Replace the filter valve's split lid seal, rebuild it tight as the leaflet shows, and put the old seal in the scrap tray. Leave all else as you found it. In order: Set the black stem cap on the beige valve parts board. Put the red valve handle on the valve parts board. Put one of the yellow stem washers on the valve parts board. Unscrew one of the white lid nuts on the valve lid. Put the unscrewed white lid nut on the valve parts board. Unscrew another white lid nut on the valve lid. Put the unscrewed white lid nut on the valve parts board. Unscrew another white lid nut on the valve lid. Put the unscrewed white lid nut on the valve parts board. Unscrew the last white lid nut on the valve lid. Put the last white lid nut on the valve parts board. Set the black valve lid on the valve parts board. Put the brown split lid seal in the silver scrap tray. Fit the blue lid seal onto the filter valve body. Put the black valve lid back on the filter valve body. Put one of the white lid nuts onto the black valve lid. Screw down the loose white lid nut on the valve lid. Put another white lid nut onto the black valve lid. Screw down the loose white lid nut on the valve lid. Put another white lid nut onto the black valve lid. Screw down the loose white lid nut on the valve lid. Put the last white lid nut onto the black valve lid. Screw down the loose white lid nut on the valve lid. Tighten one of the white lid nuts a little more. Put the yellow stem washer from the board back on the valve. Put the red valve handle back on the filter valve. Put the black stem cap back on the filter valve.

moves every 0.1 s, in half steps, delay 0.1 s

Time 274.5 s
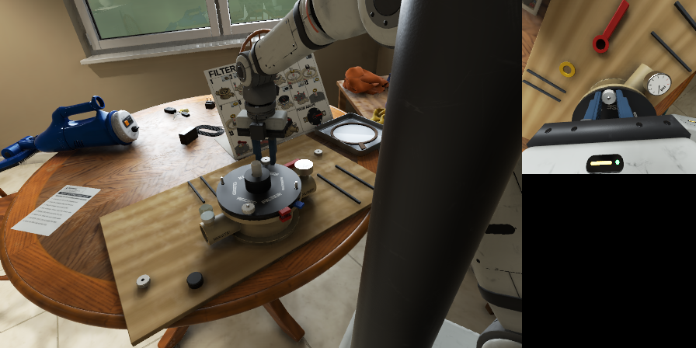C535 R492602406501600501584500446025e539508333

R499502498498606501500
R497502499499608503500
R497502499499608503500
R497502499498606501500
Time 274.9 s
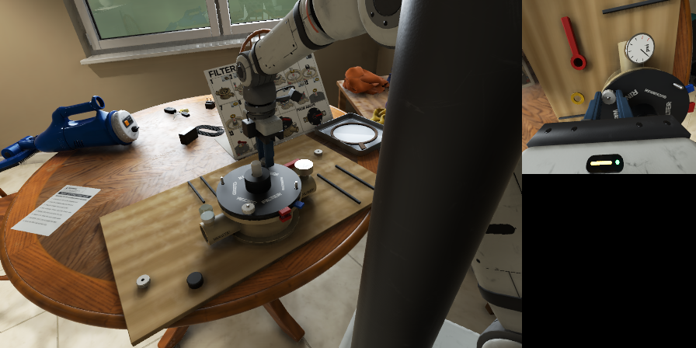C535 R492602406501600500519500402025e539509333

R497502499498606501500
R497502499498606501500
R498502501498606501500
R498502501498600501515
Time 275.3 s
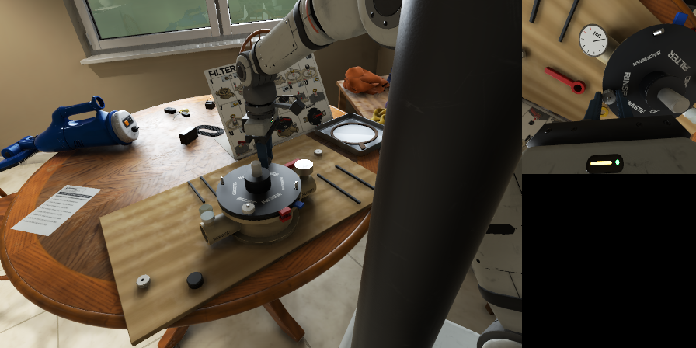C535 R492602405501600500451500413025e539509333

R498502501500562500509
R498502501500522500500
hold
hold
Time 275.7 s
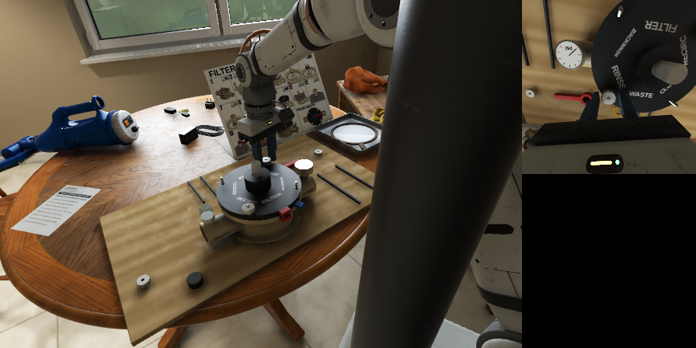C535 R492602406501600500429501430034e538509333

hold
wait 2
R500500500501454502500
R500500500501408502500
R500498500500390500500
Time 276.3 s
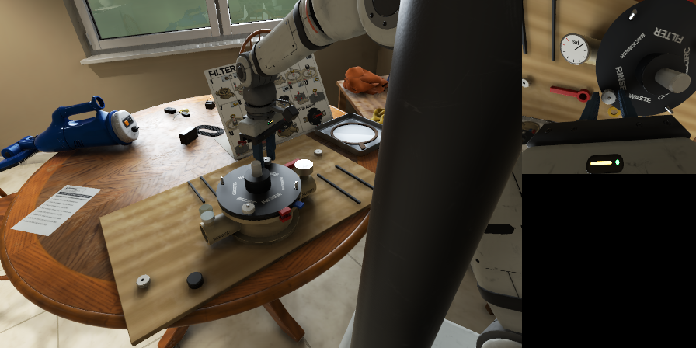C535 R492602406500600500466500406034e539509333

R500500500500390500500
R500500500500390500500
R502500499500390500500
R500500500502390499500
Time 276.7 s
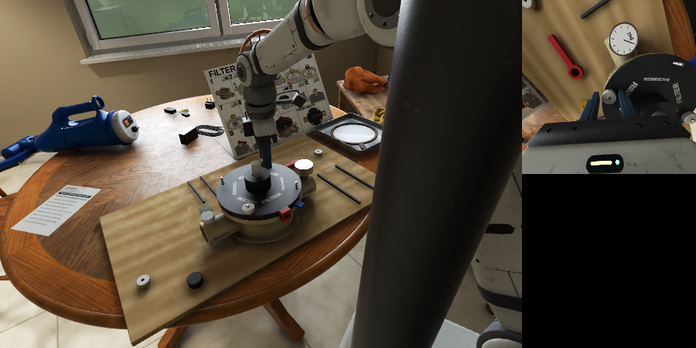C535 R492602406500600500537500407034e539509334

R500500500503390501500
R499498498500390500500
R500500500500390500500
R500500500500388500500
